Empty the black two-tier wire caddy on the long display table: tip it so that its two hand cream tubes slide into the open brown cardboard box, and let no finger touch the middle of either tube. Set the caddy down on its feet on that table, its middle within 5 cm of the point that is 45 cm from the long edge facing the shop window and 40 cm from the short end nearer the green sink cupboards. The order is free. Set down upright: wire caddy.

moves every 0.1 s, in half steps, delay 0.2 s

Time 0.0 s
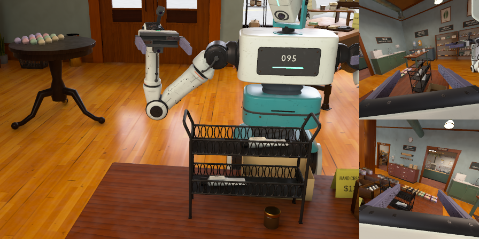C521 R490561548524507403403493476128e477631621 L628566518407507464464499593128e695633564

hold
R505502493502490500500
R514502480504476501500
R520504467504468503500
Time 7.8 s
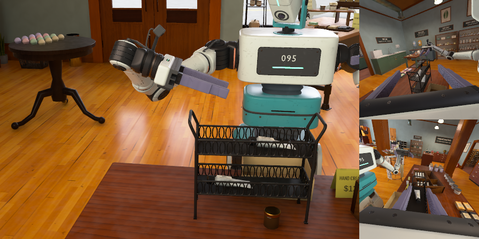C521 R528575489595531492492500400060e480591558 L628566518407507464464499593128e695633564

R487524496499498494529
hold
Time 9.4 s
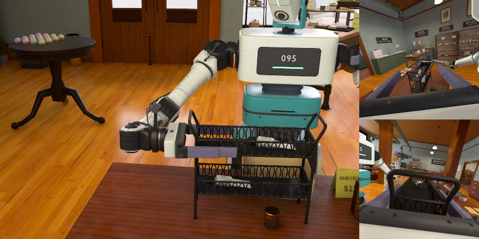C521 R538608487600500494494500400128e487618564 L628566518407507464464499593128e695633564

hold
hold
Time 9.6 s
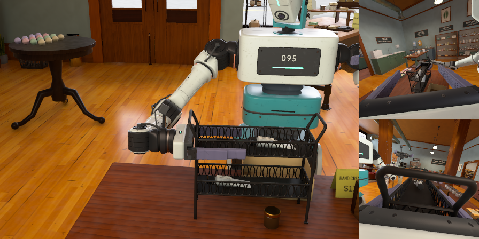C521 R542609487600500494494500400128e488618565 L628566518407507464464499593128e695633564

R502500500502500500460
R502500500502500500460
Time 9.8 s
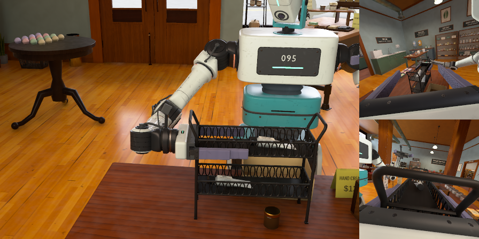C521 R542609487600500493493500400128e488618565 L628566518407507464464499593128e695633564

R502500500500500500460
hold
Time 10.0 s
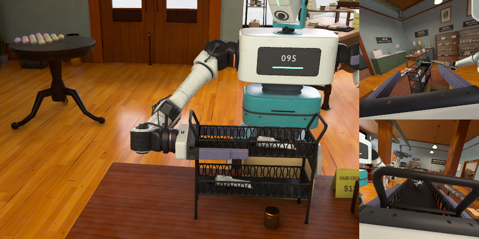C521 R542609487600500493493500400128e488618565 L628566518407507464464499593128e695633564

R502500502
R502500502500500500460
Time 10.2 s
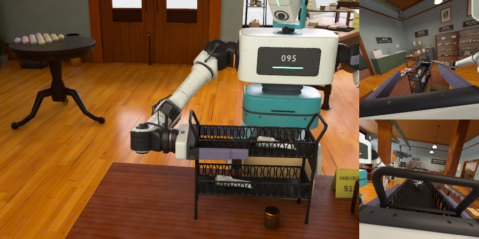C521 R542609487600500493493500400107e488619565 L628566518407507464464499593128e695633564

R502500500500500500490
R500500500500500500490
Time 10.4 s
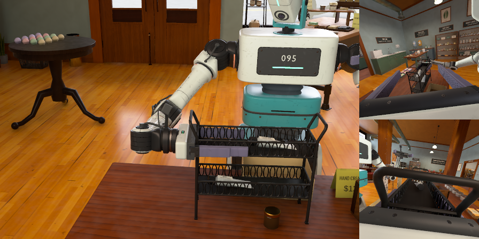C521 R542609487600500493493500400100e488619565 L628566518407507464464499593128e695633564

R500500500500500500490
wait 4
R500482500
R500460500
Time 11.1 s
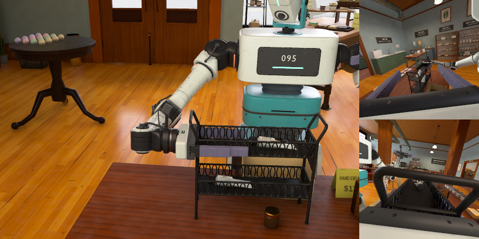C521 R542609487600500493493500400100e488619565 L628566518407507464464499593128e695633564

R500430500
R500412502498500496500
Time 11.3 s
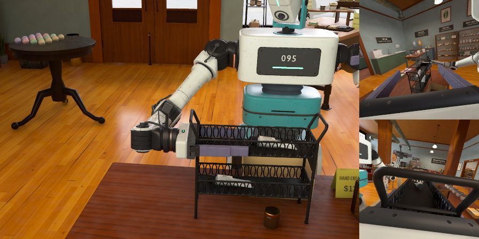C521 R542606487600502493493501400100e487617565 L628566518407507464464499593128e695633564

R500406500
R500406500498500500500
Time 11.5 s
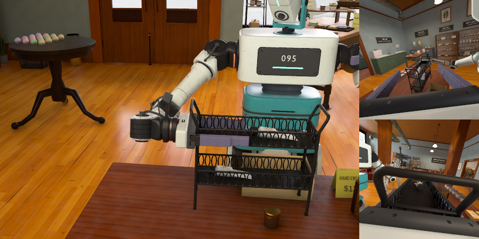C521 R542597487600502493493501400100e486614563 L628566518407507464464499593128e695633564

R500414502500500512500
R500426504501500524500
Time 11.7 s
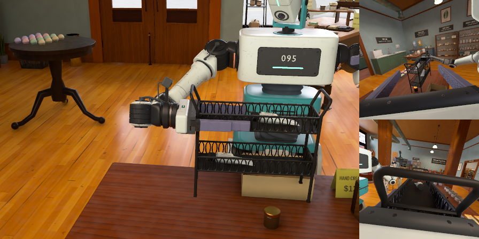C521 R542587487600503493493500400100e485610561 L628566518407507464464499593128e695633564

R500442504500502528500
R501456506500502528500
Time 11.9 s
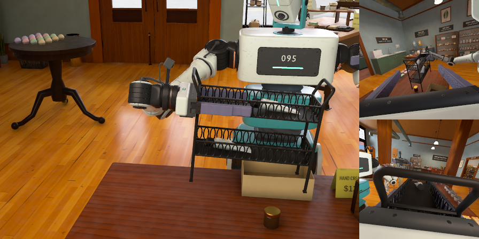C521 R542579487599514494494501400100e483602559 L628566518407507464464499593128e695633564

R499464510501504528500
R500468514503504526500
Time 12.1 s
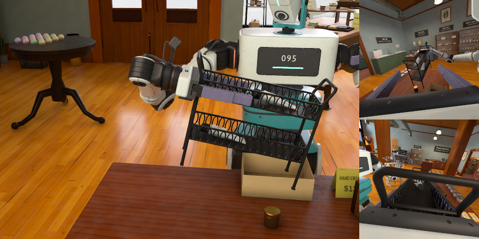C521 R542574488596526493493500400100e483595557 L628566518407507464464499593128e695633564

R501472522509508521500
R503478524514512514500
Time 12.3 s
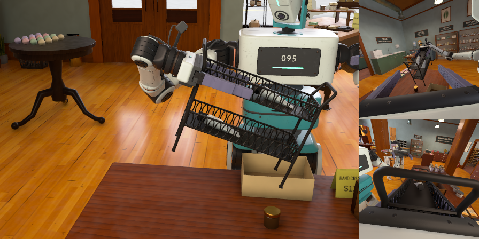C521 R542571489592538492491501400100e482589556 L628566518407507464464499593128e695633564

R502486516509508507500
R501492506
